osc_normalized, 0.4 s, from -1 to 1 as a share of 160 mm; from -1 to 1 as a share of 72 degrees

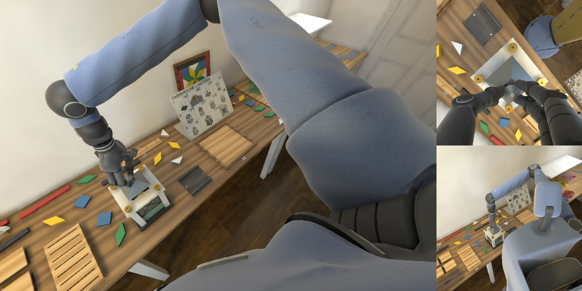R 594 139 275, -3 0 -100, -91 42 2, 14, tips 0 -17 176, 15 20 177, -15 18 178. Base. Camera 128 -35 893, 58 -26 -77, -40 -91 0

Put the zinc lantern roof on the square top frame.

[-0.009, -0.005, -0.036, -0.002, 0.006, -0.002, 1.00, 0.000, 0.000, 0.000, 0.000, 0.000, 0.000, 0.000, 0.000, 0.000, 0.000, 0.000, 0.000]
